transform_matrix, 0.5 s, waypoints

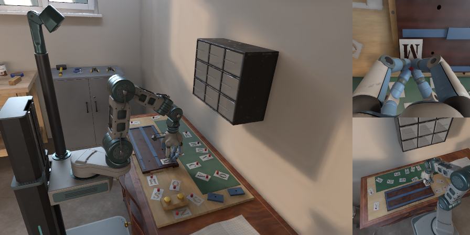R 475 -57 62, 0 0 -100, 71 70 1, 6, tips 0 -13 157, 13 0 157, 0 12 158, -13 0 157. Base. Camera 91 -989 775, 36 83 -43, 93 -37 4
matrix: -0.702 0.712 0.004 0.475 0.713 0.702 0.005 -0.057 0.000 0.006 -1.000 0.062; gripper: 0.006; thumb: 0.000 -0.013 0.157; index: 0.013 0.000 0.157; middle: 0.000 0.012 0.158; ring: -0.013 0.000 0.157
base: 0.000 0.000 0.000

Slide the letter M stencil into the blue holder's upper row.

matrix: -0.701 0.711 0.051 0.473 0.712 0.702 0.005 -0.057 -0.032 0.040 -0.999 0.051; gripper: 0.000; thumb: 0.000 -0.005 0.153; index: 0.000 0.000 0.150; middle: 0.000 -0.003 0.150; ring: 0.001 0.000 0.150
